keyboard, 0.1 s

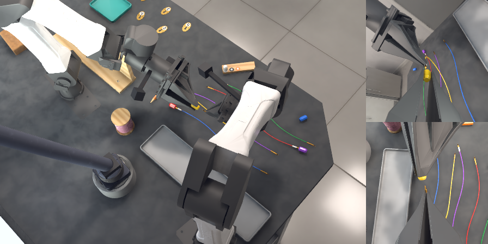R -25 939 501, -47 85 24, 46 1 89, 2. L -65 936 520, 82 33 -46, -47 85 -23, 11. Camera 1073, -8 89 45, 100 9 0

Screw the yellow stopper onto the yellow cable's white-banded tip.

R> x2 L> x2
